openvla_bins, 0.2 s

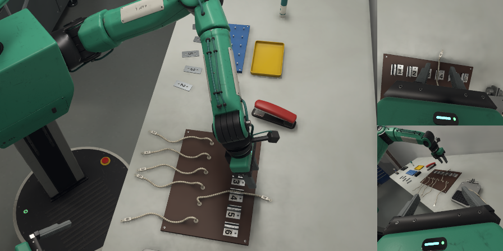R -252 277 977, 78 -28 55, 54 75 -38, 110. L 178 139 1193, 36 65 67, -21 76 -61, 50. Camera 1162, -6 -59 -80

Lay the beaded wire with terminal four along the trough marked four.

128 128 128 128 128 128 255 119 118 121 128 128 128 115
